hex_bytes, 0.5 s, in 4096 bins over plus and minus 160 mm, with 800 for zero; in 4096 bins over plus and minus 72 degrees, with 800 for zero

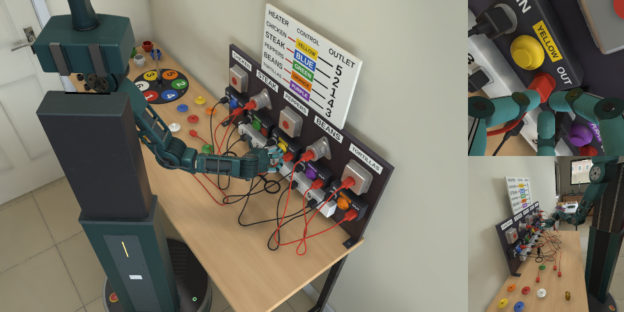R 183 1099 1014, 74 41 53, 67 -46 -58, 13, tips 0 -16 151, 11 6 149, -13 7 150. Base. Camera 1308, 1 73 68, 100 -1 0

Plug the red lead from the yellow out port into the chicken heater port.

83D826772800800800BC480078F80887D84B81379B83D8117FE8007FE
